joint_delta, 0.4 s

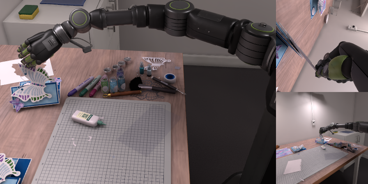R joints 96 86 80 52 -47 -29 -111, 519 -659 139, 47 -68 -56, 84 53 6, 0, tips 16 45 113, 25 54 110, 7 55 115, -11 55 111, -28 55 98. Torso joints 650. Camera 780 186 676, -50 -59 -63, -76 65 0

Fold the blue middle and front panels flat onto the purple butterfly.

R456494500452665508389500t501508497i499499499m499497498r500496500l500498500
